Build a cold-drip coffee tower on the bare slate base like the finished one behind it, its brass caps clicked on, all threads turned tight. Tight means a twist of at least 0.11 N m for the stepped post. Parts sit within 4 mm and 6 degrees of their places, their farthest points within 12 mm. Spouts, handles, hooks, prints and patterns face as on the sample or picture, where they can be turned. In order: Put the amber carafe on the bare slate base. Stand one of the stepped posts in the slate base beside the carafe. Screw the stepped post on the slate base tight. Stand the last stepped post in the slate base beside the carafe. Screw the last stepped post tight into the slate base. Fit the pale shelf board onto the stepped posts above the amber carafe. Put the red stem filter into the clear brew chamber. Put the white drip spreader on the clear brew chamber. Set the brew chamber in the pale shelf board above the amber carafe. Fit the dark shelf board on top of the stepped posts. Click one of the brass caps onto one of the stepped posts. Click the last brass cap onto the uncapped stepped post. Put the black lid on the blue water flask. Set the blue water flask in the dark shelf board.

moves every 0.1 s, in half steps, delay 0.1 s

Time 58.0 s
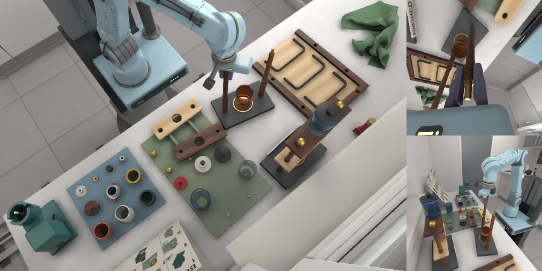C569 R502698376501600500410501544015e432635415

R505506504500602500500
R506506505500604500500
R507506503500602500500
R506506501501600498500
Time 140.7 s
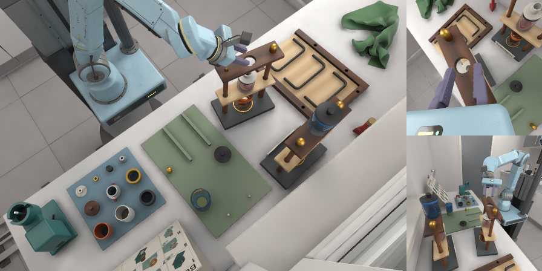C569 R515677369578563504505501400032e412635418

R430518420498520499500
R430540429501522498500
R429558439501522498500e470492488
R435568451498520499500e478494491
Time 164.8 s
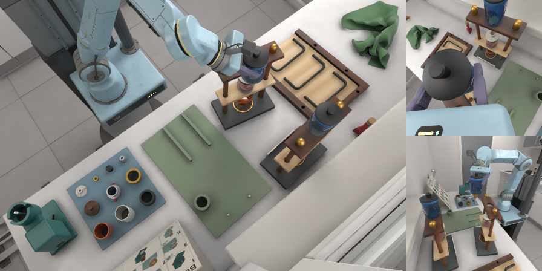C569 R521662356583554487484500401061e428642424

R473498593500494500500e402462510
R475498579500494500500e411470495
R486500547e451484492
Re485494495
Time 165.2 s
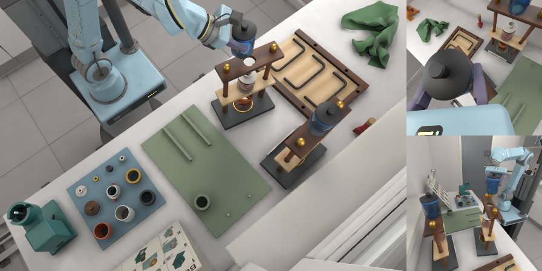C569 R516662375583555491488501401061e407634427

hold
hold
R515502501
R530508497
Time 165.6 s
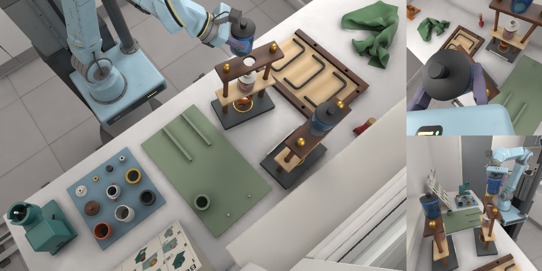C569 R516662375583555491488501401061e407634427

R536512495
R529512494500500500500
R517514497
R507516499
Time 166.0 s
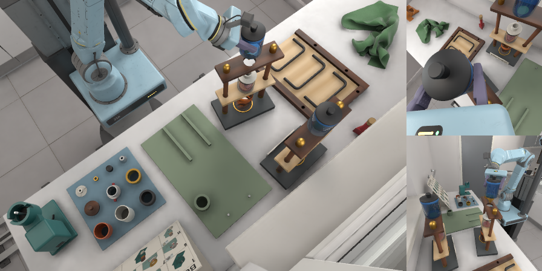C569 R523666374583555491488500401061e416637428

R497516501
R497522501
R500534500
R500542500
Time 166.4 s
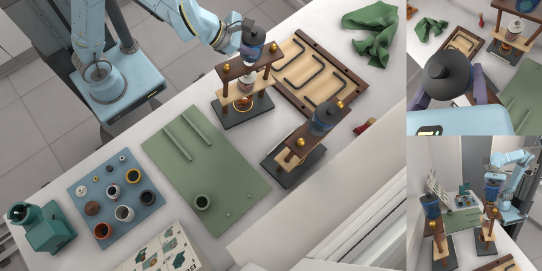C569 R523670374583555491489500401061e416637428

R498540499
R498528499
R497514501
hold
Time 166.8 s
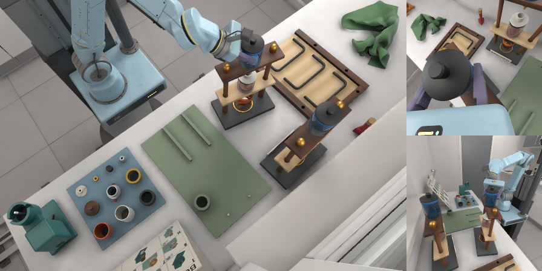C569 R523677374583555491488501401061e416637427

R500502500
hold
R502502501499500502511
hold
R502502501500500500500
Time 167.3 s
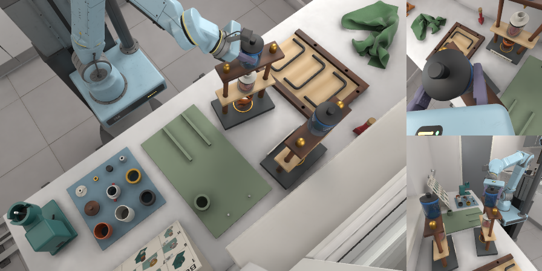C569 R523677374583555491488500401064e416637427

R500500500
R499500497
R498500495
R498500490
